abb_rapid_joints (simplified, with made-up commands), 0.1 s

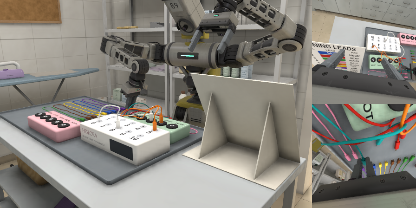R joints 103 23 -110 101 -83 98 -3, 400 -142 62, -8 -41 -91, 98 -19 0, 12. L joints 123 62 -87 99 -85 84 25, 503 283 339, 60 -16 -79, -26 -97 0, 110. Torso joints 372. Base. Camera 1294 659 388, -78 -57 -26, -58 81 -2
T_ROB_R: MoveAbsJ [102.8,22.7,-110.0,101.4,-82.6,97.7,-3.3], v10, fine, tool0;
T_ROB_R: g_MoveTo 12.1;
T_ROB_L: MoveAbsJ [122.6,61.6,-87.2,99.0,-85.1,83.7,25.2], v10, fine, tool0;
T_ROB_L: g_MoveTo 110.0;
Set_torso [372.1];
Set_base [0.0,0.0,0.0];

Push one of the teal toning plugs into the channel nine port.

T_ROB_R: MoveAbsJ [107.1,27.5,-103.2,100.3,-77.3,97.4,-3.8], v400, fine, tool0;
T_ROB_R: g_MoveTo 0.2;
